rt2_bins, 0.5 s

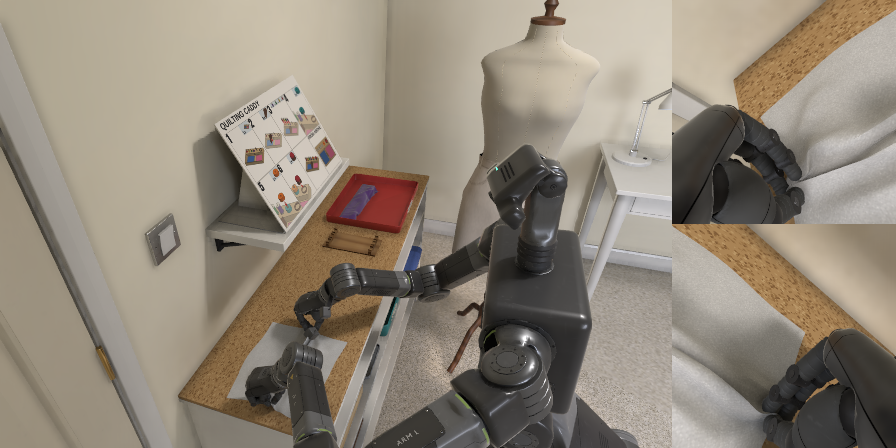R 536 -60 21, 1 0 -100, 100 2 1, 0, tips 15 32 123, 23 44 123, 5 44 124, -10 41 58, -21 40 53. L 539 182 21, 1 0 -100, -100 -1 -1, 0, tips 17 -34 123, 23 -53 124, 6 -45 124, -10 -40 60, -21 -40 55. Base. Camera 132 749 961, 30 -78 -55, -94 -34 -3

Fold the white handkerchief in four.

0 127 128 140 128 126 128 255 128 129 128 128 128 128 128 128 128 128 129 126 128 129 127 127 128 140 128 124 128 255 129 126 128 128 130 128 128 128 128 128 127 126 128 127 126 128 128 128
